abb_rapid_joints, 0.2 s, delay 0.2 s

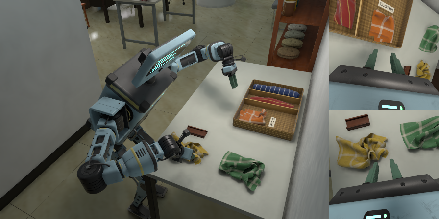R joints 124 71 -83 125 111 -61 -38, 450 -201 907, 13 61 -78, 99 -7 11, 32. L joints 114 74 -54 117 93 -88 47, 502 343 982, 41 -23 -88, 0 -97 26, 37. Torso joints 298. Base. Camera 809 -987 1825, -41 69 -60, 88 46 -7
T_ROB_R: MoveAbsJ [123.8,71.1,-82.5,124.6,111.0,-60.8,-37.7], vmax, fine, tool0;
T_ROB_R: g_MoveTo 31.7;
T_ROB_L: MoveAbsJ [114.4,73.6,-53.8,116.9,93.4,-88.1,46.5], vmax, fine, tool0;
T_ROB_L: g_MoveTo 36.8;
Set_torso [297.8];
Set_base [0.0,0.0,0.0];

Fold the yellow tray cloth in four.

T_ROB_R: MoveAbsJ [119.5,72.1,-83.0,120.7,114.7,-59.9,-46.0], vmax, fine, tool0;
Set_base [0.0,0.2,0.0];
